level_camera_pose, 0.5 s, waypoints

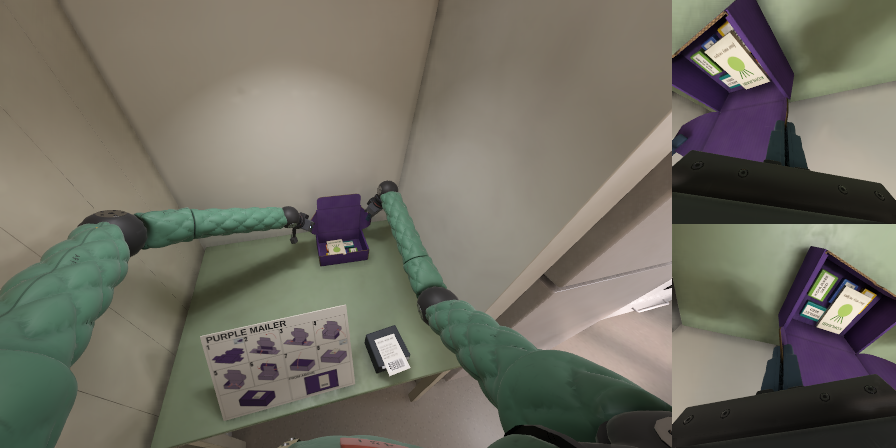R 166 730 858, -27 93 24, -68 -1 -73, 2. L -126 739 799, 30 77 56, -88 1 47, 2. Base. Head -5 41. Camera 914, 0 67 74, 100 0 0
R541683465473593524432499427002 L469685450530577556412501547002 B500500500 E500500

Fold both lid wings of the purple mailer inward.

R538683461483593534411500454000 L474685447509577564401500513000
